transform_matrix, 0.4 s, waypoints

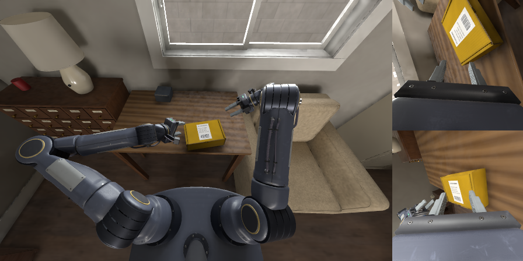R 582 -199 940, 1 77 -64, -4 -64 -77, 51. L 455 82 948, 60 -47 -64, -51 40 -77, 51. Base. Head 0 54. Camera 46 0 1503, 58 0 -81, 0 -100 0
right matrix: 0.999 -0.038 0.006 0.582 -0.029 -0.642 0.766 -0.199 -0.025 -0.766 -0.642 0.940; gripper: 0.051
left matrix: -0.617 -0.507 0.602 0.455 -0.787 0.395 -0.473 0.082 0.002 -0.766 -0.643 0.948; gripper: 0.051
base: 0.000 0.000 0.000
head: -0.001 0.950

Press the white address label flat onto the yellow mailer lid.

done
